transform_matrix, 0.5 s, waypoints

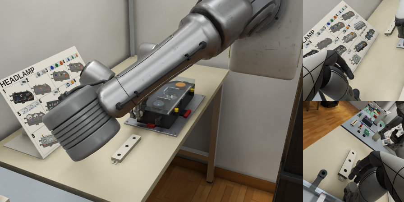R 468 -39 80, 1 -1 -100, 6 100 -1, 29, tips 15 30 134, 26 74 135, 7 74 135, -11 44 71. L 535 181 143, 0 0 -100, -88 48 0, 13, tips 16 -30 122, 18 -72 123, 7 -47 80, -11 -44 71. Base. Camera -32 906 694, 38 -80 -47, -90 -43 -1
right matrix: -0.998 0.058 0.010 0.468 0.057 0.998 -0.015 -0.039 -0.011 -0.014 -1.000 0.080; gripper: 0.029; thumb: 0.015 0.030 0.134; index: 0.026 0.074 0.135; middle: 0.007 0.074 0.135; ring: -0.011 0.044 0.071
left matrix: -0.481 -0.877 0.005 0.535 -0.877 0.481 0.001 0.181 -0.003 -0.004 -1.000 0.143; gripper: 0.013; thumb: 0.016 -0.030 0.122; index: 0.018 -0.072 0.123; middle: 0.007 -0.047 0.080; ring: -0.011 -0.044 0.071
base: 0.000 0.000 0.000

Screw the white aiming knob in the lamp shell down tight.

right matrix: -0.487 -0.873 -0.001 0.470 -0.873 0.487 -0.002 -0.041 0.002 0.000 -1.000 0.082; gripper: 0.026; thumb: 0.015 0.028 0.134; index: 0.026 0.070 0.135; middle: 0.007 0.069 0.135
left matrix: -0.481 -0.877 0.004 0.534 -0.877 0.481 0.000 0.181 -0.002 -0.004 -1.000 0.143; middle: 0.007 -0.047 0.079
